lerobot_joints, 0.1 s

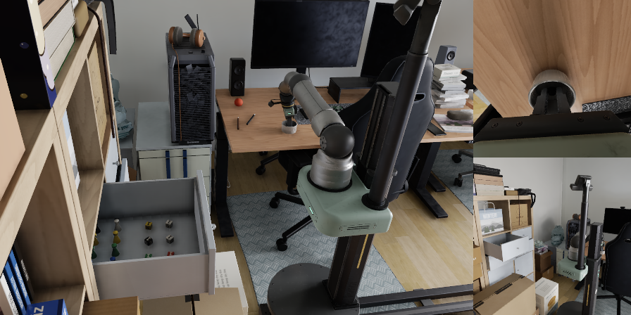R joints 85 77 -20 45 10 60 -86, -30 -698 746, -19 3 -98, -14 -99 0, 17. Torso joints 516. Base. Camera 624 1148 1770, -17 -83 -54, -98 17 4
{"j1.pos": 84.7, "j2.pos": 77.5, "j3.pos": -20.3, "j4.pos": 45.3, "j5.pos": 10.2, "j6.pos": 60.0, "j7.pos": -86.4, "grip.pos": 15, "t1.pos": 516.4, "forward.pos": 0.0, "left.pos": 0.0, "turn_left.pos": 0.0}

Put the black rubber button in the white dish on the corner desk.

{"j1.pos": 84.6, "j2.pos": 77.6, "j3.pos": -20.3, "j4.pos": 45.1, "j5.pos": 10.2, "j6.pos": 60.2, "j7.pos": -86.3, "grip.pos": 29, "t1.pos": 516.4, "forward.pos": -0.2, "left.pos": 0.0, "turn_left.pos": 0.0}
